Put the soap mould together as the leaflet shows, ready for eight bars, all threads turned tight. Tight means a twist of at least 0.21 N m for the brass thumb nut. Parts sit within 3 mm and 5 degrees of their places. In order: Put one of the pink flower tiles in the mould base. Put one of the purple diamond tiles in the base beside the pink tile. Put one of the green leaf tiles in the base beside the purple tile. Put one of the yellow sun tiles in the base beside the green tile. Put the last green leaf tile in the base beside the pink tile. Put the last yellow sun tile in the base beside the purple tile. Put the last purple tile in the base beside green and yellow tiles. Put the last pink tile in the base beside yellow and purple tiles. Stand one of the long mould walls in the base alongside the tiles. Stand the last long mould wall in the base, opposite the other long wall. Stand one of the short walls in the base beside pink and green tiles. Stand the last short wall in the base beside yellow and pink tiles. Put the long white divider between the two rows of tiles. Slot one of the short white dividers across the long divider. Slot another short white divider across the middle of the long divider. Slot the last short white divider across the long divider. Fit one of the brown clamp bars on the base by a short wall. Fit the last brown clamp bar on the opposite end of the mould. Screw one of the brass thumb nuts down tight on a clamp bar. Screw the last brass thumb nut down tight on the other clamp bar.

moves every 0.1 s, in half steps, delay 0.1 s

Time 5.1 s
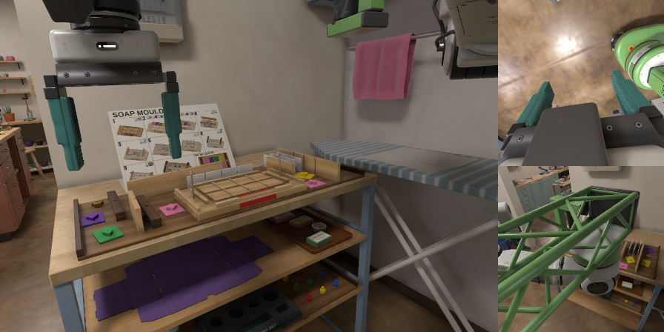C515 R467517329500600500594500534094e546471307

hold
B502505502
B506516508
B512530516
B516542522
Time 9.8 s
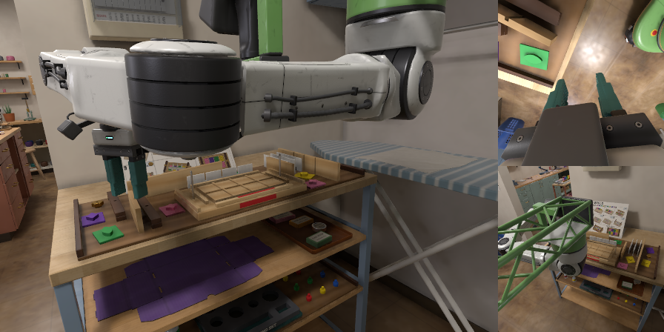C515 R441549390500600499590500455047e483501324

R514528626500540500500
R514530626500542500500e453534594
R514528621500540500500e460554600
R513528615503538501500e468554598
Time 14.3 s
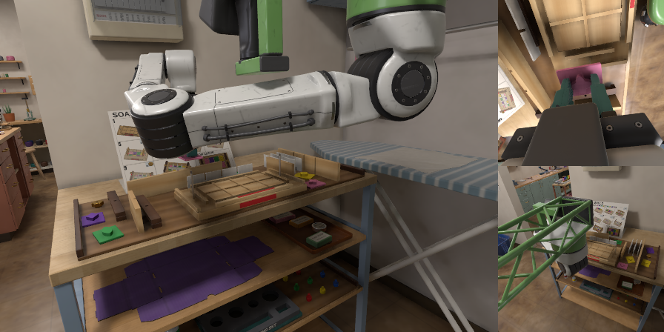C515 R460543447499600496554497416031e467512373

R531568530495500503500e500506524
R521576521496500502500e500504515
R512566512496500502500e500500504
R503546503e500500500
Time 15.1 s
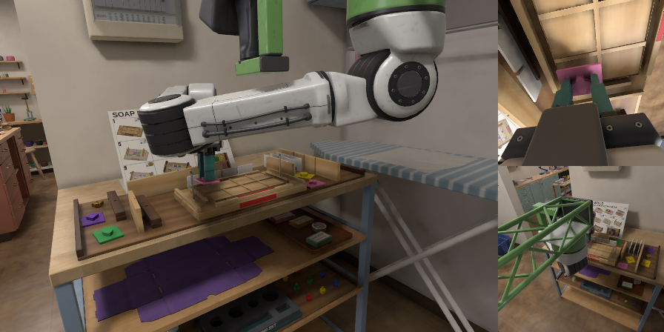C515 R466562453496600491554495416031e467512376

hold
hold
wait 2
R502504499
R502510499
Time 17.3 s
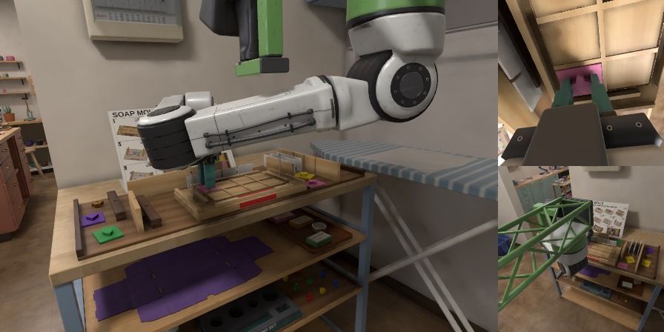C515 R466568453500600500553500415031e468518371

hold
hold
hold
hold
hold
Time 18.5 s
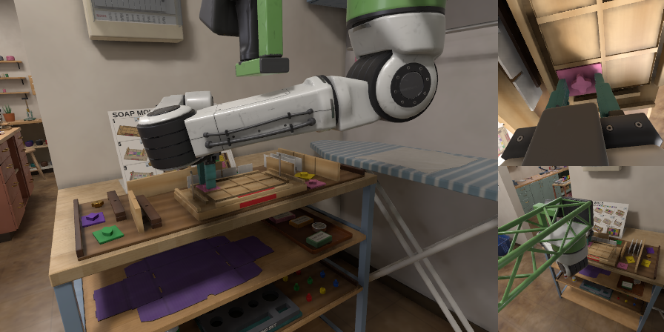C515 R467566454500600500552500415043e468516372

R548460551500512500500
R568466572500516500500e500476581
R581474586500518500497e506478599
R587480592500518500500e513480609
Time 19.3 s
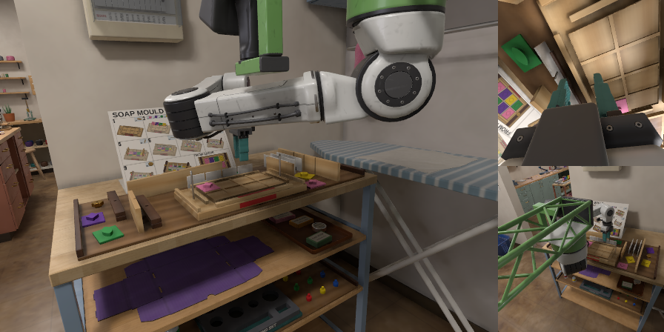C515 R496554485500600499532499405040e473508411

R587490592502518499500e549488603
R587492592502520499500e554484598
R587496592501520502500
R587494592501520502500
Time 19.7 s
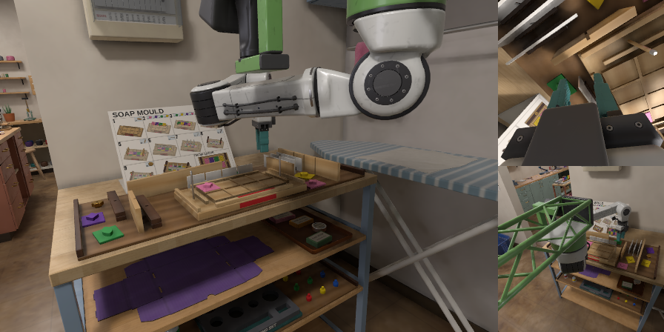C515 R514553505500600499518499402040e485505432

R587494592502520499500
R585502593502518499500
R585506593502518499500e595486582
R584512591503518501500
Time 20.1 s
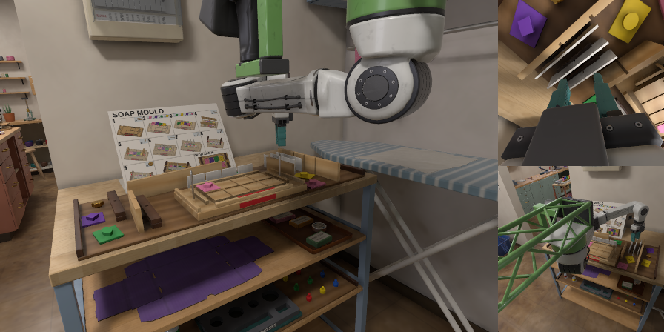C515 R532553525500600499504499400040e503503451

R576518584503518501500
R561530566500514500500
R544542548500510500500
R523554527
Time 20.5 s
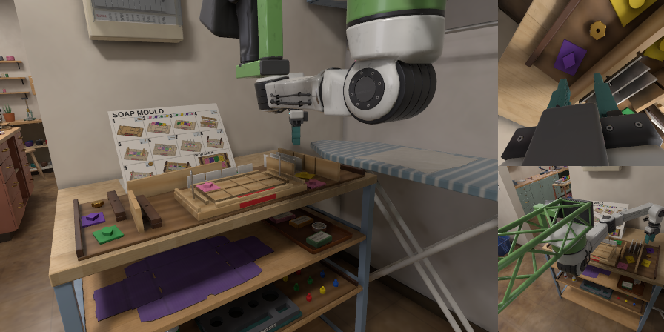C515 R547558540500600499493499400040e524504463

R507560510503502501500
R499554503
R500542500
R500522500
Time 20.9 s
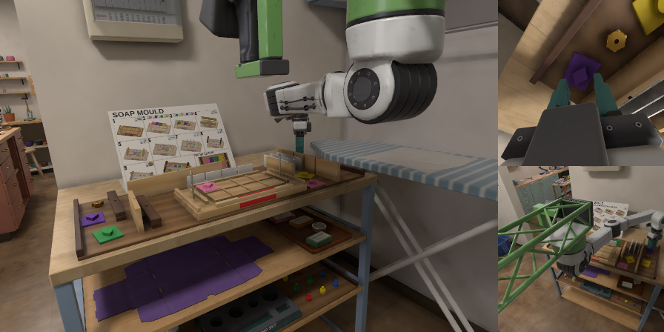C515 R549569543500600500491500400040e526510463

hold
hold
hold
hold
R497504499
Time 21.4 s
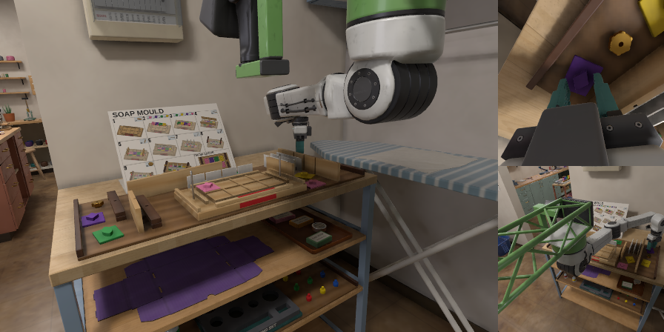C515 R549571543500600500491500400040e526511463

R497510499
R498516501
R498518501500500500460
R500516500
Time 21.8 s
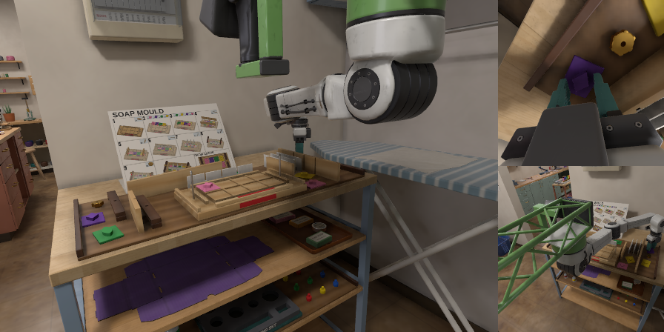C515 R548574543500600500491500400040e526512463

R499510498
hold
R500500500
hold
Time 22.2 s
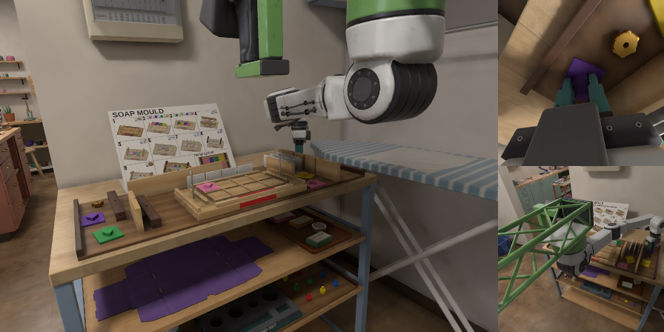C515 R548575543500600500491500400024e526513463

hold
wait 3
R500476500
R500450500
R500432500
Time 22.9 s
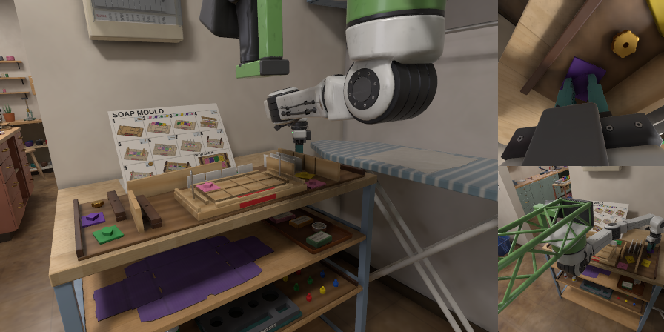C515 R548572543500600500491500400023e526511463

R499430498
R495430494
R489438485499502498500
R471454465499504498500e445478477
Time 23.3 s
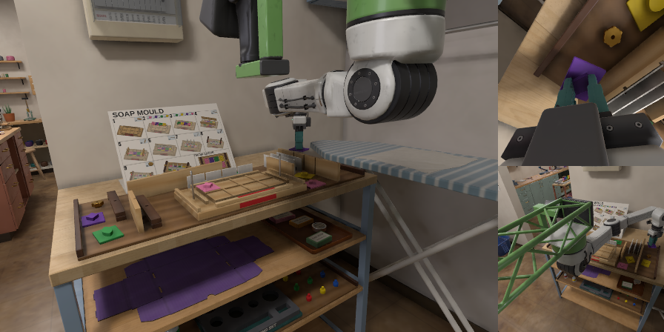C515 R547558542500600500491500400023e523504463

R452470443500506500500
R433482421498508501500
R424494407497510499500
R417504402499510498500
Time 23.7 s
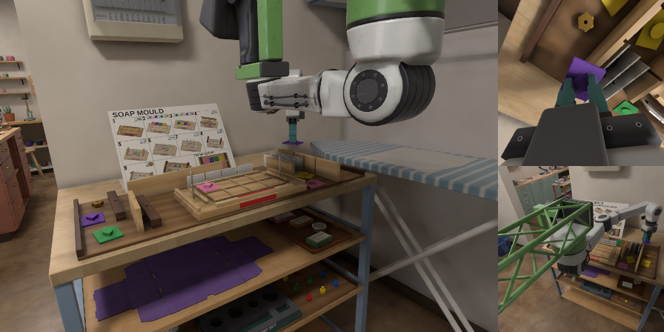C515 R537552529500600500486500401023e503504451

R416508400500510500500e401516409
R417512402498510501500e413514406
R417516402497510499500e423514405
R417520402496512500500
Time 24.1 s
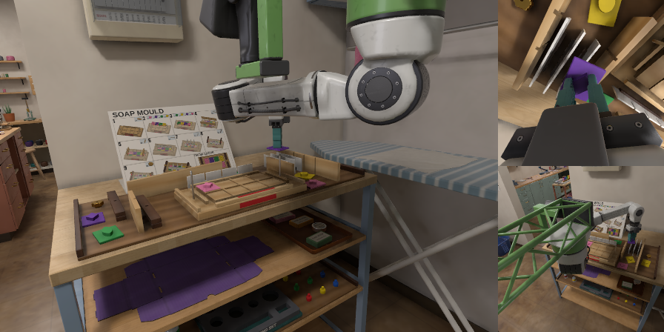C515 R520554509500600500479500402023e484508431

R417518402494512501500
R418520403494510501500
R418522403494510501500e456512399
R418522403493510503500e462508399
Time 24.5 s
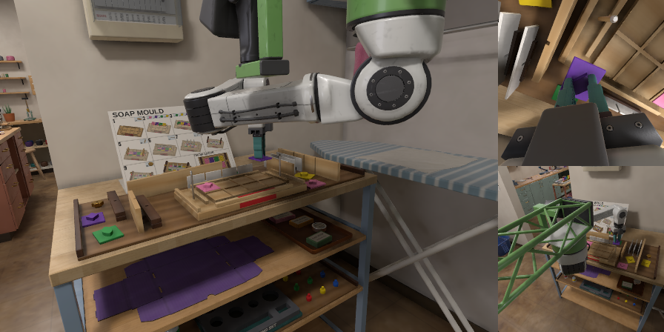C515 R502558489499600497472497404023e473511411

R418520403493510503500e469508400
R422520406492510502500e476508405
R428518414494508501500e483502415
R447514438495506503500
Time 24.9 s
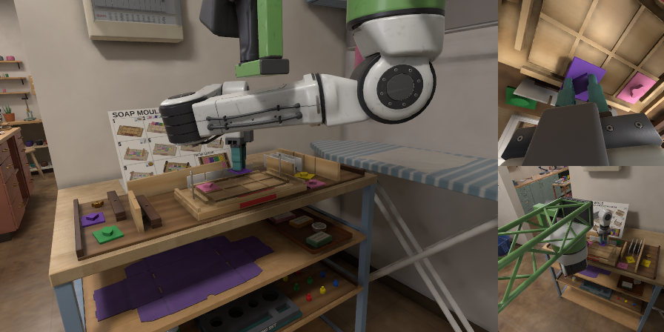C515 R486563469498600493465492407023e468513391

R467508462496504502500
R485504483498504501500
R494502492
R498500496
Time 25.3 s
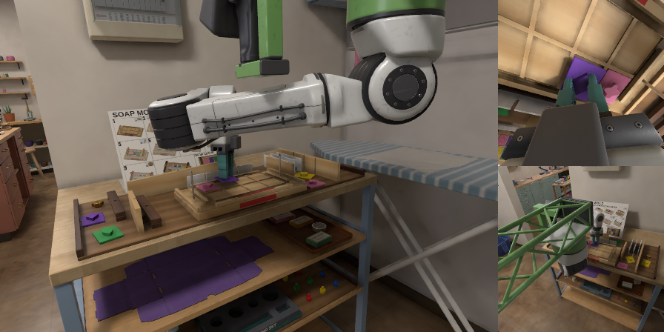C515 R479564461497600491462490408023e468513385

hold
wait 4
R501500502
hold
hold
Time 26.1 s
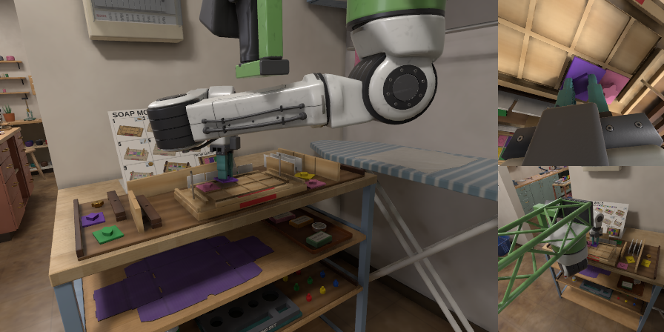C515 R479565461496600491462490408023e468513385

hold
R500502500
R500506500
R499508498
R500508500
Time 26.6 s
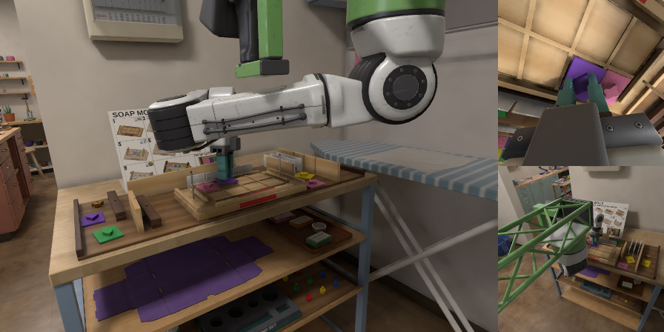C515 R479566461496600491462490408023e468514385

R501506502
R503504505
R502502504504498498500
R501504502509500496500
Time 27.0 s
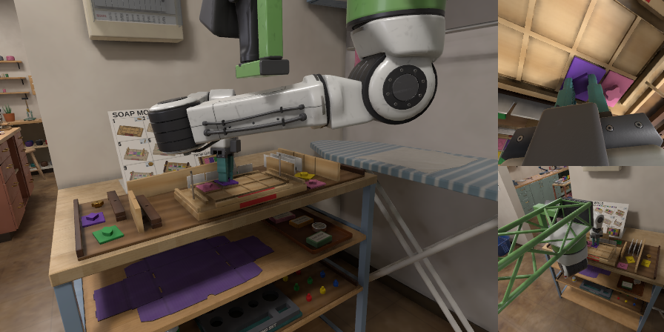C515 R479567462497600492462491408023e468514386

R500506500514500496500
R499506498512500497500
R499504498507500497500
R499502498504500498500
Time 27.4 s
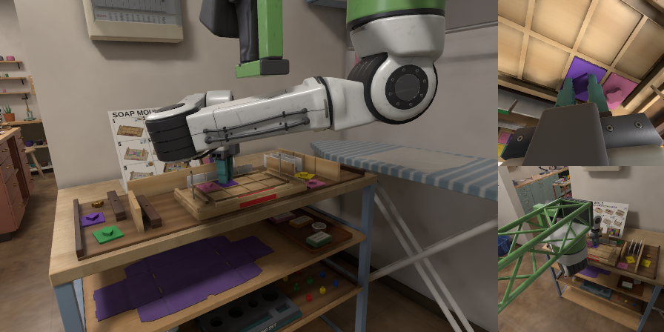C515 R479568462500600500462500408023e468518381

hold
hold
R500502500500500500512
hold
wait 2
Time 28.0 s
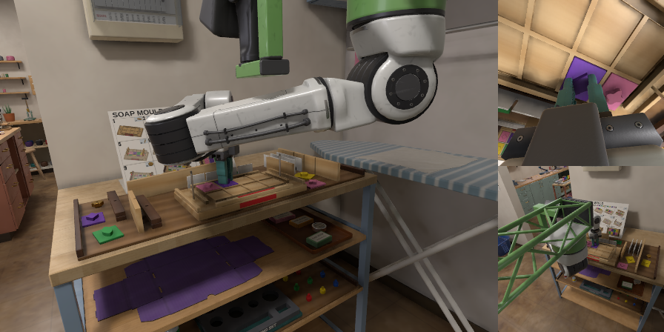C515 R479568462500600500462500408023e468518380

hold
hold
hold
hold
R502480499
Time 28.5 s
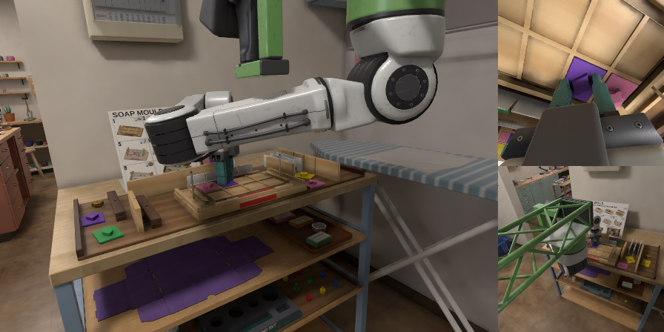C515 R479568462500600500462500408035e468518380

R501460502500498500500
R504454514500492500500
R508462532500482500500e498470534
R515470561500464500500e504480566
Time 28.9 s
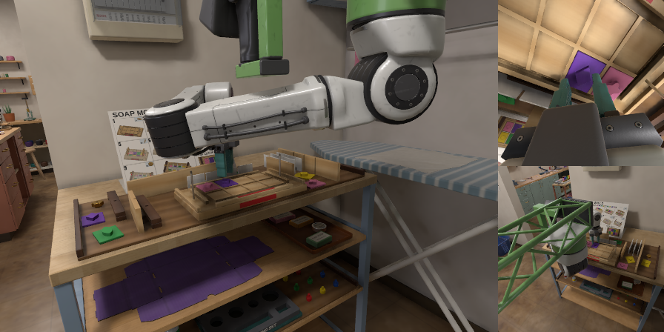C515 R480560465500600500468500405035e468513384

R521478589500448500500e513496595
R529488610500436500500
R530494618500430500500
R531502624500426500500
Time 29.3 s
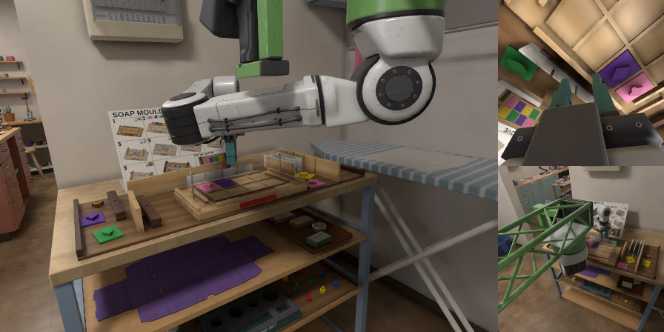C515 R485557486500600500511500401035e472512406

R530512623501428502500
R527522606501436502500
R520530586503448501500
R512542554503468501500e530510546
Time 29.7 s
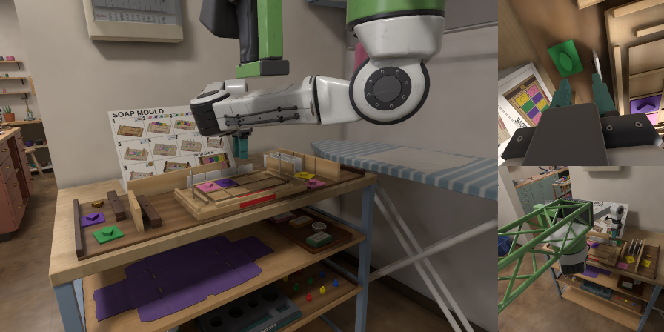C515 R490561508500600499554499416035e482513427

R506548528501484502500
R501544511
R502534504502498499500
R499518498
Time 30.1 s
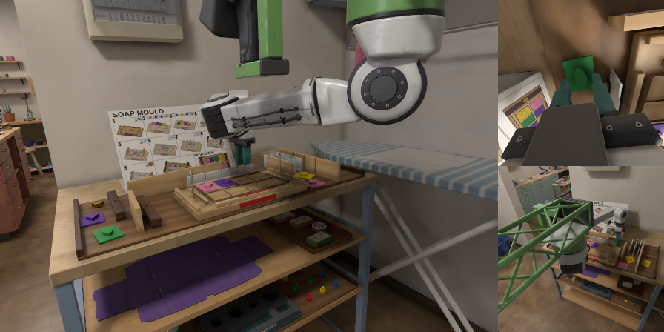C515 R491570512500600500560500420035e485516430

hold
hold
hold
R500504500
R498510501
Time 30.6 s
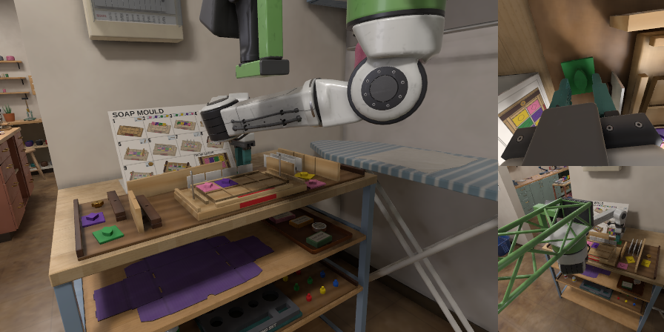C515 R491571512500600500560500420035e484517430

R498516501
R498516501500500500465
R500514500
R500508500
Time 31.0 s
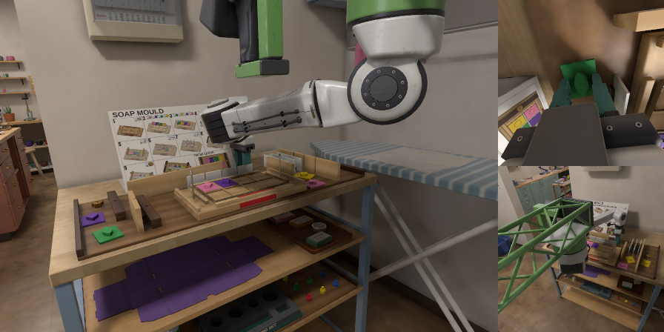C515 R491575512500600500560500420035e485519430

R500504500
hold
hold
hold
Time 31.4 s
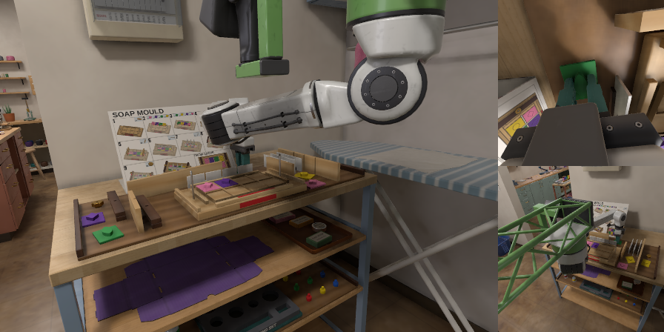C515 R491575512500600500560500420021e485519430

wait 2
R500472500
R499444498500498500500
R499426494500494500500
R500428487500486500500e489462494
